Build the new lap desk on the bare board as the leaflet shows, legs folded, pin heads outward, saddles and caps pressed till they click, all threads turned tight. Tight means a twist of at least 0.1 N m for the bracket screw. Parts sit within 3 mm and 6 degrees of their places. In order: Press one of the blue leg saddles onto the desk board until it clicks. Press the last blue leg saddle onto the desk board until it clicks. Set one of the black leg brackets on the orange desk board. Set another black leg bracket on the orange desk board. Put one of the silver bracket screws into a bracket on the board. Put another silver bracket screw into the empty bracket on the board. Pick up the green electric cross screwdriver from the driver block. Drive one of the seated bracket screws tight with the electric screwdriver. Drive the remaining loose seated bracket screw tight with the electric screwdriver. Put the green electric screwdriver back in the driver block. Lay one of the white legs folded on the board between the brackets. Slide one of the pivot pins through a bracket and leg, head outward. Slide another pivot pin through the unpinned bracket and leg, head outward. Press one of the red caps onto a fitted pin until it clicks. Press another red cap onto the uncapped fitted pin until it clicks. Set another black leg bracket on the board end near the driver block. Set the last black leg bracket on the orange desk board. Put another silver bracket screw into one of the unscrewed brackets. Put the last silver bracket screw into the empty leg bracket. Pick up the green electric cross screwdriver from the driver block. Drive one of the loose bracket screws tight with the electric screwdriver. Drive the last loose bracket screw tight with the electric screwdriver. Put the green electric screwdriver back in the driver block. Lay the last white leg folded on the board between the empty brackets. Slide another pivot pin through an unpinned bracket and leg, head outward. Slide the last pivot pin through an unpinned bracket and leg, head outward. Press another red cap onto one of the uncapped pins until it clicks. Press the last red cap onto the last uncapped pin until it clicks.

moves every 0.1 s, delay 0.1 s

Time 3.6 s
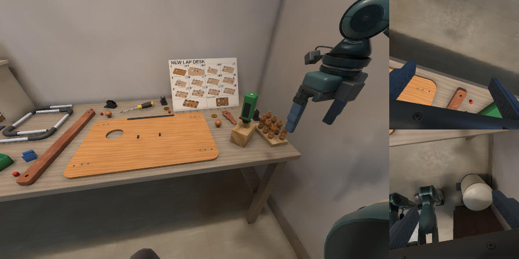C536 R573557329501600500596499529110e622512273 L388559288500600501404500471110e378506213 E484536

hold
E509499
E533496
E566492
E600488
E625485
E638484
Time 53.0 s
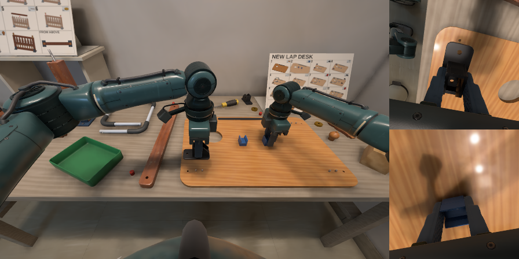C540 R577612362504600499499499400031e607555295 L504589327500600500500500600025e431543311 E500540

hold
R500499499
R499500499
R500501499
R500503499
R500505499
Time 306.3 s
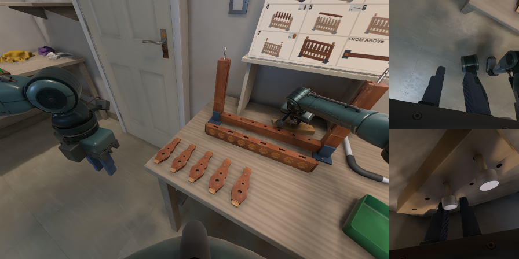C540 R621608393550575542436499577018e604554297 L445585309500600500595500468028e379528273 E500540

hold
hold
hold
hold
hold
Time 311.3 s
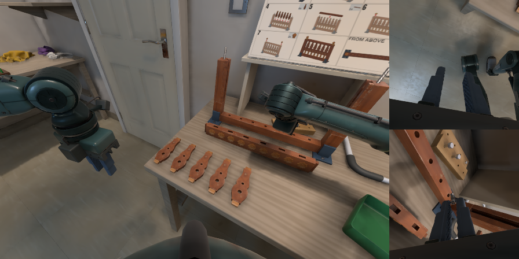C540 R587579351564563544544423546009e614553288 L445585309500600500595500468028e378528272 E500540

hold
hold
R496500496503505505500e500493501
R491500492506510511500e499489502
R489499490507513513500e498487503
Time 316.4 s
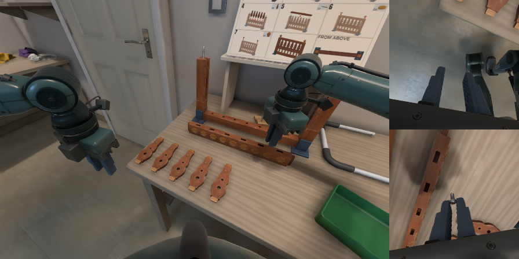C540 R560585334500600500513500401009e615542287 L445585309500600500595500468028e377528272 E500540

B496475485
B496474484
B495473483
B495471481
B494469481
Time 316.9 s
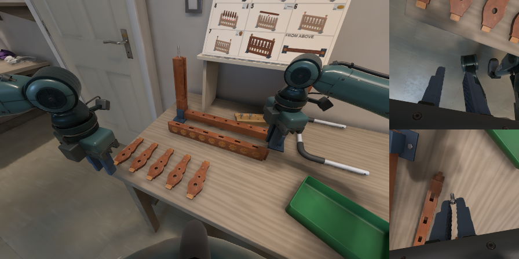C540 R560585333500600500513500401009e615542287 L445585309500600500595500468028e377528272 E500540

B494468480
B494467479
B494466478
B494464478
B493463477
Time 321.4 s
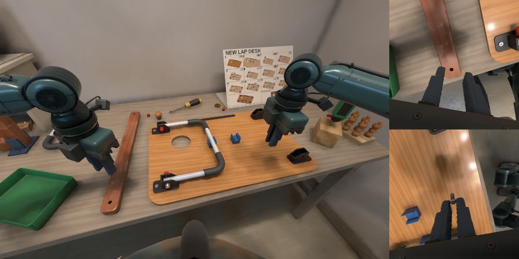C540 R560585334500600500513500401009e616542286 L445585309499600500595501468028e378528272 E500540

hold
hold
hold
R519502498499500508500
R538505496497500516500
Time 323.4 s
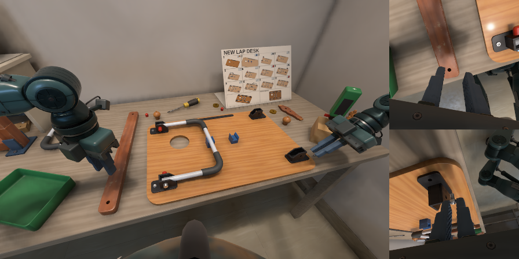C540 R601599335436576492513500401009e630552265 L445585309500600500595500468028e378528272 E500540

R498518520e489505521
R499517515501500500500
R500512507
hold
R500500500
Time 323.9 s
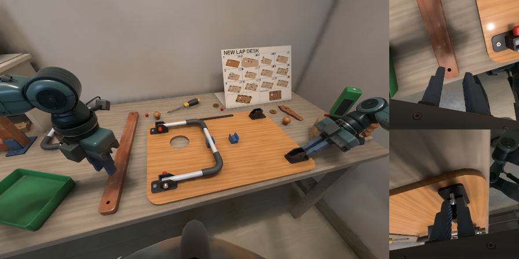C540 R601606342436576492513501401009e625554273 L445585309499600500595500468028e378528272 E500540

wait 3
R500501500
R500503500
R500505500
R500506500
R500506500
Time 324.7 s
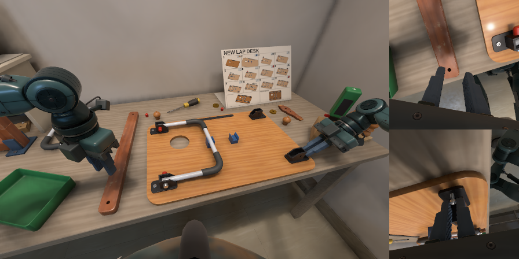C540 R601607342436576492513501401009e625555273 L445585309500600500595500468028e378528272 E500540

hold
R499502500
hold
hold
R499502500500500500514
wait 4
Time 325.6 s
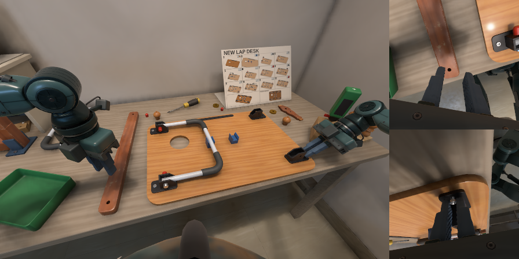C540 R601608342436576492513501401010e625555273 L445585309500600500595500468028e378528272 E500540

hold
hold
hold
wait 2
R504491501
R506480501
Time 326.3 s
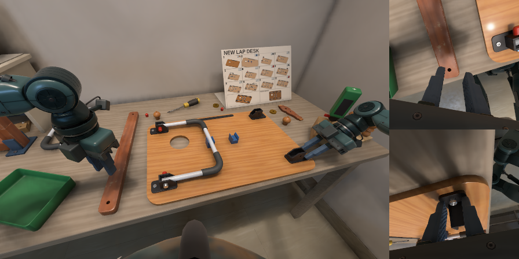C540 R601609342436576492513501401023e625556273 L445585309500600500595500468028e378528272 E500540

R501469500501500497500
R493464499501500493497
R483467498501500488500
R475475497502500484500
R467482495502500483500
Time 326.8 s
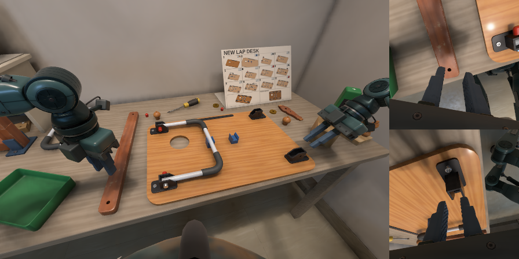C540 R597593342446584494513501401020e627550271 L445585309499600500595500468028e378528272 E500540

R463486494502500483500e500489501
R459489493502500483500e496489509
R457491492502500483500e493489514
R458493490502500483500e489491519
R458494489502500483500
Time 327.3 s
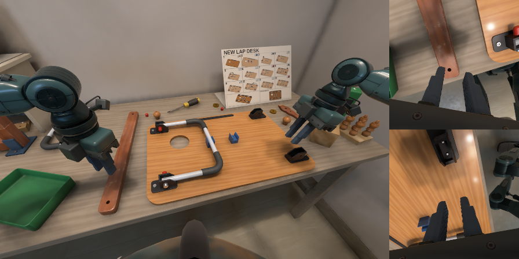C540 R577586338475597498513501401020e626544273 L445585309499600500595501468028e379528272 E500540

R458495489501500483500
R462496490501500484500
R476497494501500489500
hold
R500500500
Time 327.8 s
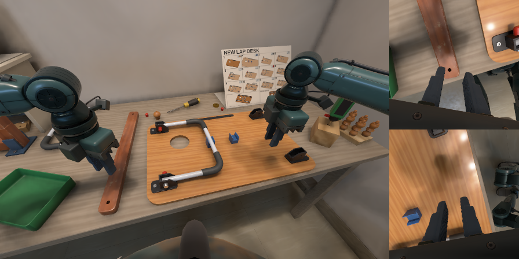C540 R560584334501600500513500401020e617540286 L445585309500600500595500468028e379528272 E500540

hold
hold
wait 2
B500501501
B500503502
B501506503
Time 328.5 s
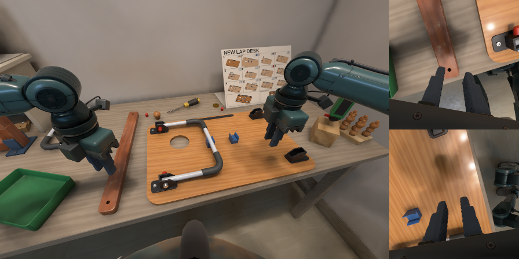C540 R560584334500600500513500401020e616540286 L445585309499600500595500468028e378528272 E500540

B501508504
B502509505
B502511506
B502513507
B502515508
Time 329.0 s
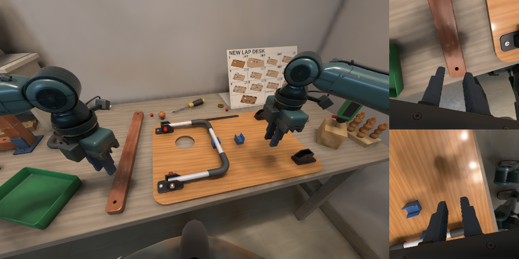C540 R560584334500600500513500401020e616540286 L445585309499600500595501468028e378528272 E500540

B502516509
B503518510
B503519511
B503521512
B503523512
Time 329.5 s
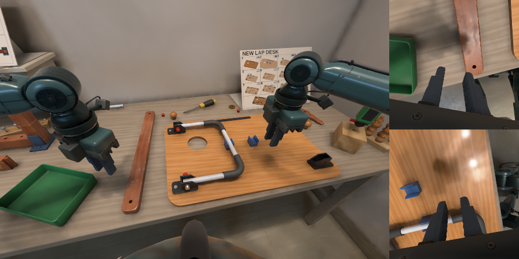C540 R560584334500600500513500401020e616540286 L445585309500600500595500468028e378528272 E500540

B503525513
B504526514
B504527516
B504529516
B504531517
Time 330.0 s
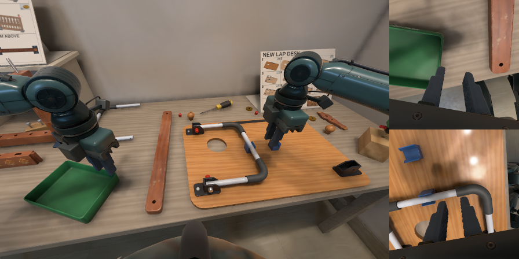C540 R560584334500600500513500401020e616540286 L445585309500600500595500468028e378528272 E500540

B505532517
B505532518
B505534519
B504535519
B505536520
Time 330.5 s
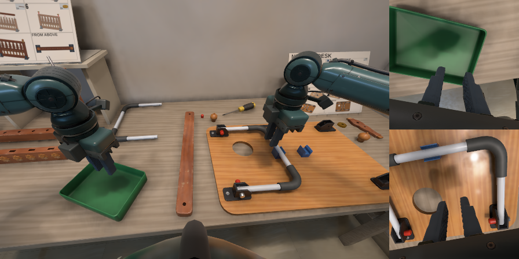C540 R560584334500600500513500401020e616540286 L445585309499600500595500468028e378528272 E500540

B505537521
B505538521
B505539521
B505539522
B506540522
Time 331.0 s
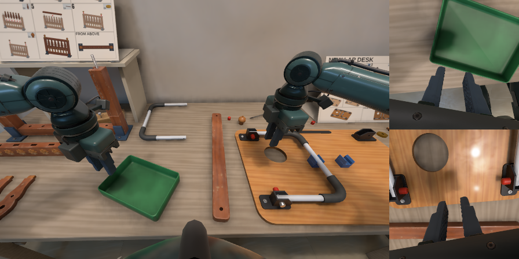C540 R560584334500600500513500401020e616540286 L445585309500600500595500468028e378528272 E500540

B506541522
B506541523
B505542523
B505542523
B506543523
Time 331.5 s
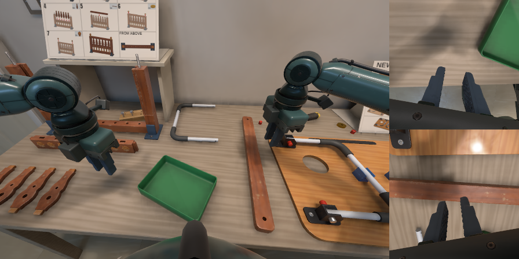C540 R560584334500600500513500401020e616540286 L445585309500600500595500468028e378528272 E500540

B506543524
B506542524
B505542523
B505542523
B506543523
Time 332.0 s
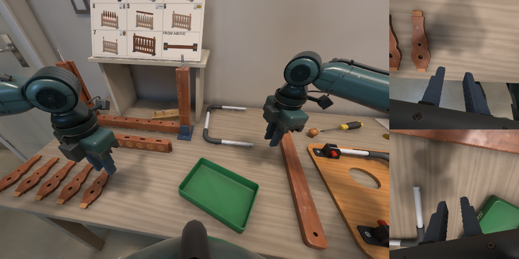C540 R560584334500600500513500401020e616540286 L445585309500600500595500468028e378528272 E500540

B506542524
B506542523
B505542523
B505541523
B505540523
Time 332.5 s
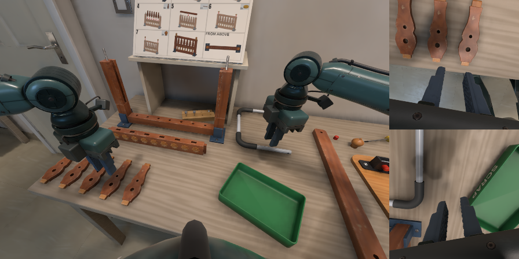C540 R560584334500600500513500401020e616540286 L445585309500600500595500468028e378528272 E500540

B506540522
B506539521
B505538521
B505537520
B505536520
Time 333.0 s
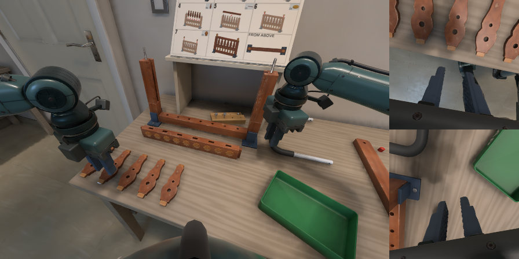C540 R560584334500600500513500401020e616540286 L445585309500600500595500468028e379528272 E500540

B505535520
B505534519
B505533518
B504532517
B504531517
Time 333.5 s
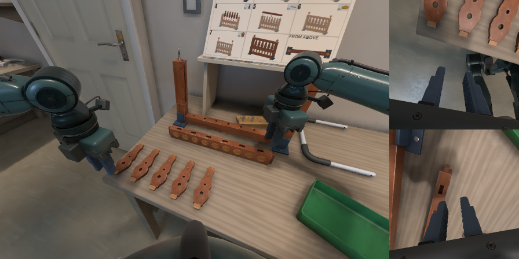C540 R560584334500600500513500401020e616540286 L445585309500600500595500468028e378528272 E500540

B504530516
B504528516
B504526515
B504525514
B503523513
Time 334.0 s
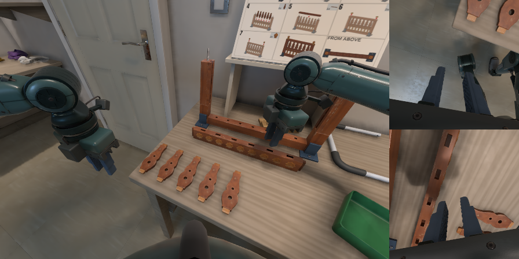C540 R560584334500600500513500401020e616540286 L445585309500600500595500468028e378528272 E500540

B503522512
B503520511
B503519510
B502517509
B502515508
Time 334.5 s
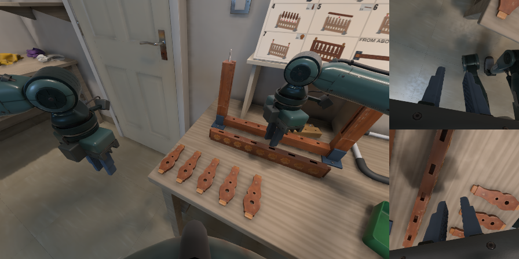C540 R560584334500600500513500401020e616540286 L445585309500600500595500468028e379528272 E500540

B502513507
B502511507
B502510506
B501508504
B501506503
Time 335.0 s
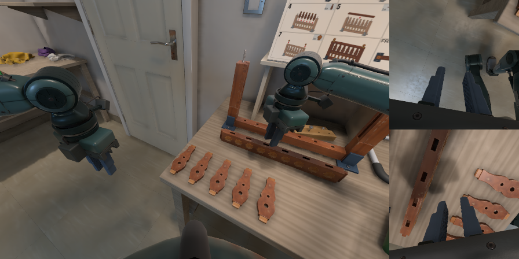C540 R560584334500600500513500401020e616540286 L445585309500600500595500468028e379528272 E500540

B500504502
hold
hold
hold
hold
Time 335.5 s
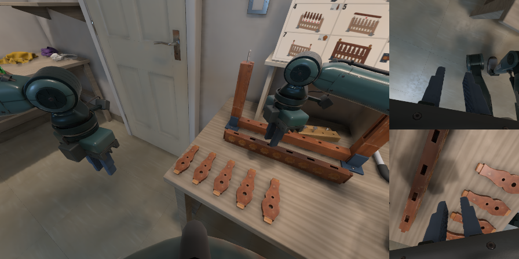C540 R560584334500600500513500401020e616540286 L445585309500600500595500468028e378528272 E500540

hold
R506500503501492498500
R512499507502484497500
R515499509502481496500
R514499509502481496500
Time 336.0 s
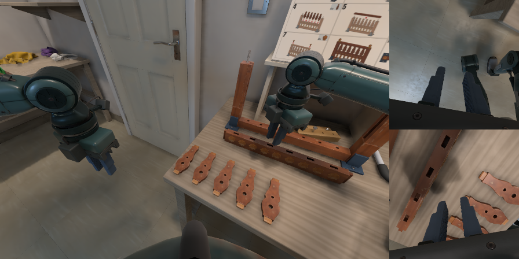C540 R563584336503600502527501404020e617540286 L445585309500600500595500468028e378528272 E500540

R514499508502481496500
R514498508502481495500
R513498507502481495500
R512499507501481495500
R512499507501480495500
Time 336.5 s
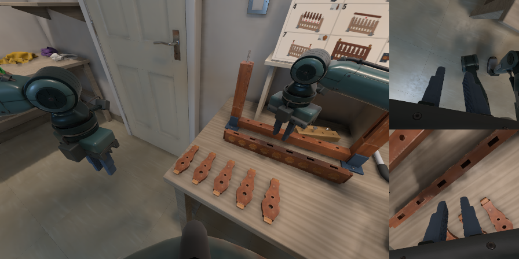C540 R570583340509599507558500419020e618540285 L445585309500600500595500468028e378528272 E500540

R512499507501480495500
R512499507500481494500
R512499506500481494500e502495497
R512499506500481494500
R512499506500481494500
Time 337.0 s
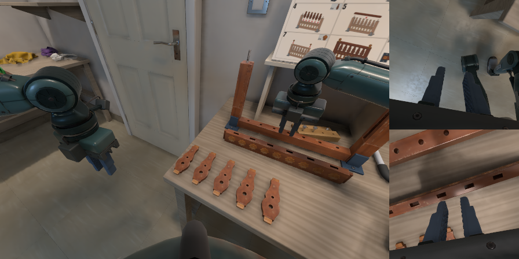C540 R576583343516598512583494444020e619539283 L445585309500600500595500468028e378528272 E500540

R512500506499481494500
R512500506499482494500
R512500506499482493500
R512500506499481493500
R512500506498481493500
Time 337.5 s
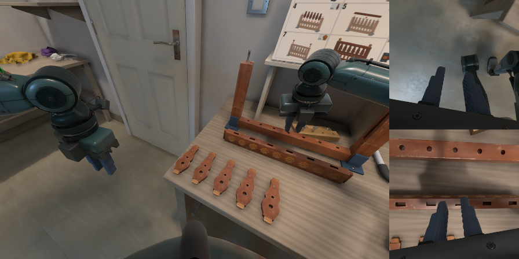C540 R583583346522596517595483475020e620538282 L445585309500600500595500468028e378528272 E500540

R513500506498482493500
R514501507498482493500
R515502507498482493500
R515502507497482493500
R515503507497482493500
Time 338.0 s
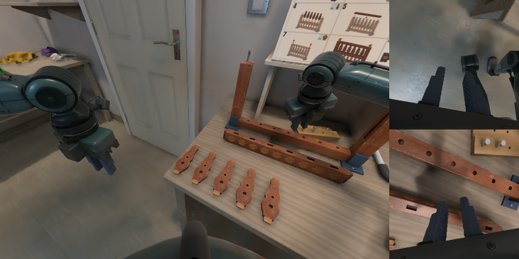C540 R590583350527594522595470508020e621538280 L445585309500600500595500468028e378528272 E500540

R516503508497482492500e502497497
R517504508497482492500
R517503509497482492500
R517505508496482492500
R518505509496482492500
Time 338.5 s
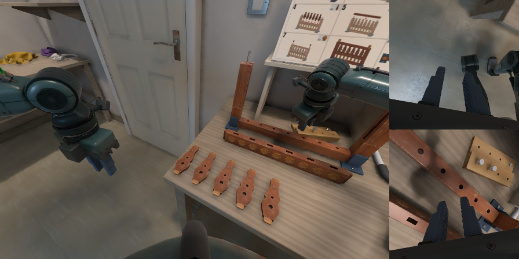C540 R599585354533591526582459540020e623538278 L445586309500600500595500468028e378528272 E500540

R519505509496482492500
R520505510496482492500
R520506510495483492500
R520507510495483491500
R519507510495483491500
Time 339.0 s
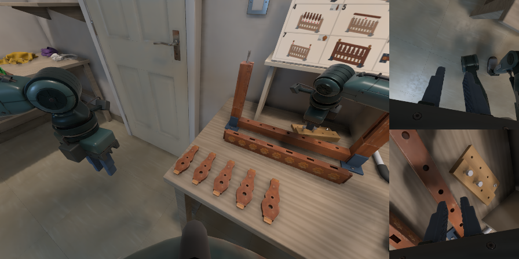C540 R609588359537588530559453566020e624539277 L445586309500600500595500468028e378528272 E500540

R520507509495483491500
R520506510495483492500
R520507510495483492500
R520507510495483491500
R519507509494483491500e499497501
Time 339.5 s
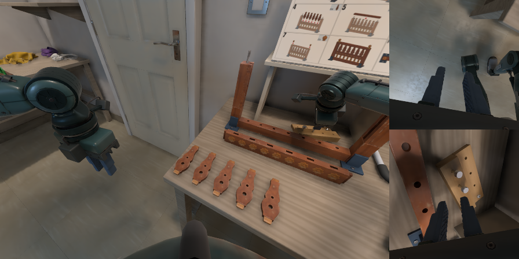C540 R619592364540585533528454584020e624540276 L445585309500600500595500468028e378528272 E500540

R518507509494483491500e499499502
R518506509494483491500e499501502
R518507508494484490500e499502502
R517506508494484490500
R516506508494484491500
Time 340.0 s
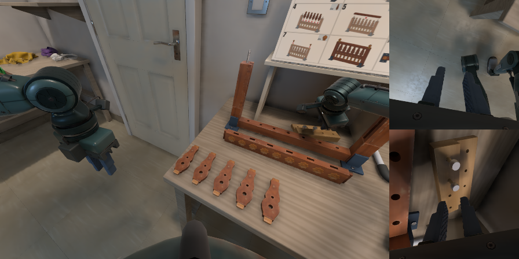C540 R629596369544582537493462592020e624540277 L445585309500600500595500468028e378528272 E500540

R516506507493484491500
R515506507493484490500
R514506506493484490500
R514506506493484490500
R513505505493485490500
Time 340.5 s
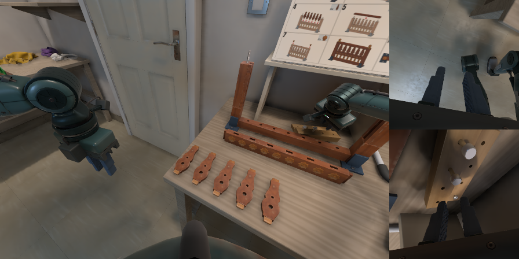C540 R637599372547579539461478590020e623542278 L445585309500600500595500468028e378528272 E500540

R511505505493485490500
R510505505493485490500
R510504504493486490500
R507502502496491494500
R503501501499496498500
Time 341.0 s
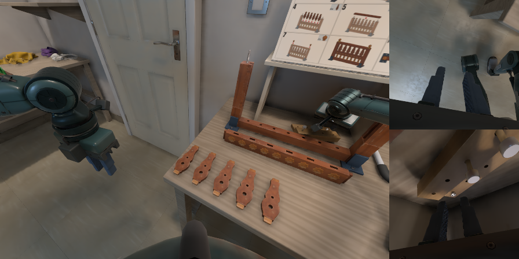C540 R643601375550576542437498578020e622542279 L445585309500600500595500468028e378528272 E500540

hold
hold
R507507505500501500500
R513514510
R514516512
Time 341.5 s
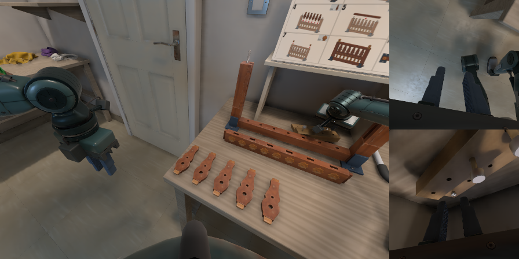C540 R645603376550576542436499577020e622543280 L445585309500600500595500468028e379528273 E500540

R512513511
R510510509
R509510506
R506511503499501500500
hold
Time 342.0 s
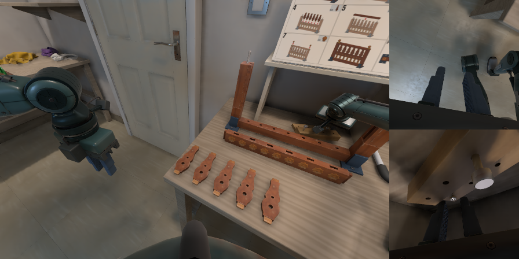C540 R651607382550575543436498577020e617547286 L445586309500600500595500468028e379528273 E500540

R500511499499500501500
hold
R498510498
R490506490499500503500
R482501483e514490484
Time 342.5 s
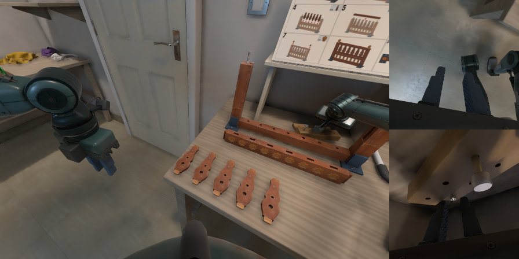C540 R651607381551575543437499577020e617547286 L445586309500600500595500468028e379528273 E500540

R487496486499499503500
R495492495499498502500
R499493500
hold
hold
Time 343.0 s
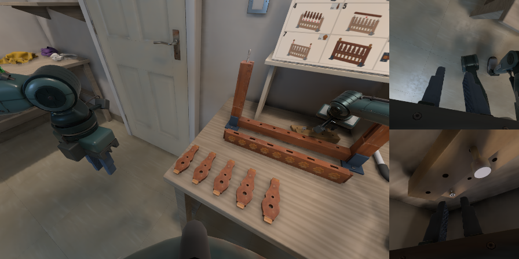C540 R646604377548577543435498576020e621543281 L445585309500600500595500468028e378528272 E500540

hold
hold
hold
hold
R499499498
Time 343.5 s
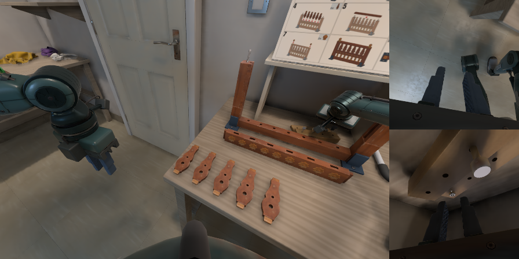C540 R646604377548577542435498576020e621543281 L445585309500600500595500468028e378528272 E500540

R491494491501500499500
R484490486501500498500
R487492489
hold
R500501499
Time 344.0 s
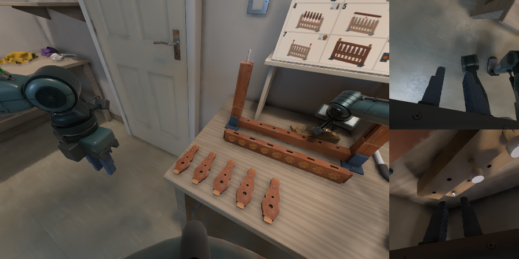C540 R641601373549576543435499576020e624541277 L445585309500600500595500468028e379528272 E500540

hold
hold
R506507506
R513514511
R514516513
